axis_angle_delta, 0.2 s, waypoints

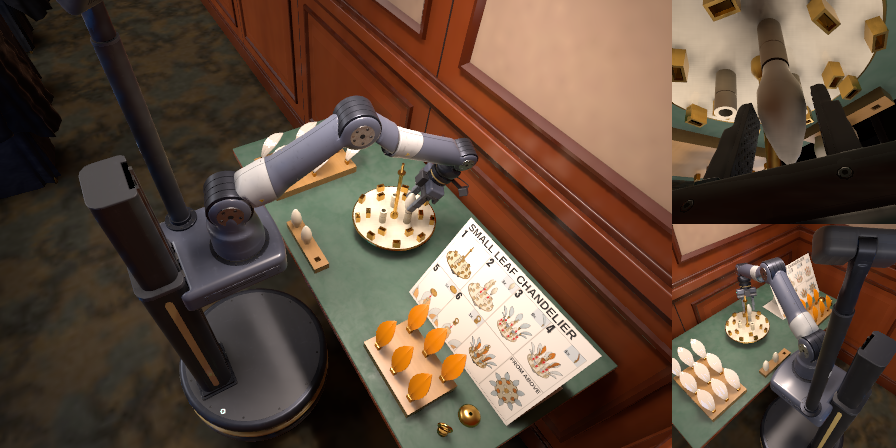R 571 -100 128, -40 25 -88, -54 -84 0, 42. Base. Camera -55 -752 1096, 31 55 -78, 88 -48 1

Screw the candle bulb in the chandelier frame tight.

position: 0.1 0.1 -0.1; rotation: 0.00 0.00 1.00 43.1
base: 0.0 0.0 0.0
